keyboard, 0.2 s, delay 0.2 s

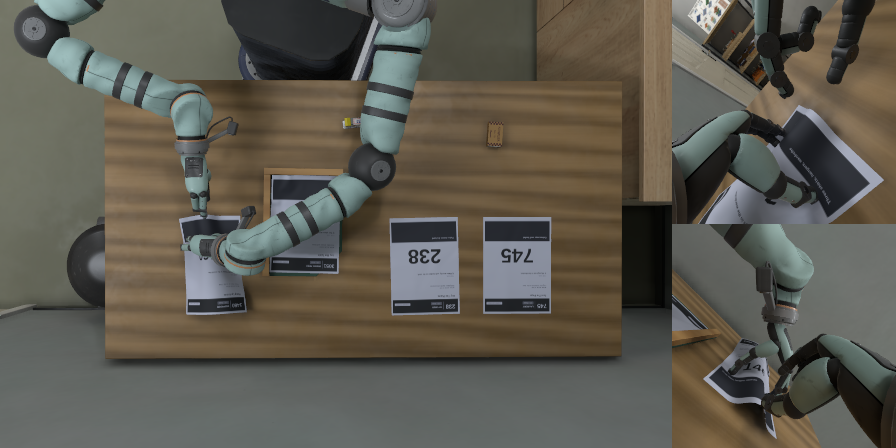R -244 1247 29, 1 79 -62, 0 -62 -79, 19, tips 13 17 104, 13 61 106, 6 37 62. L -245 1301 -48, -1 100 0, 100 1 0, 69, tips 14 0 105, 18 -86 105, 3 -76 105. Base. Camera 1313, 2 100 -1, 100 -2 0

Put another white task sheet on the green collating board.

L> x6 middle -1 2 0
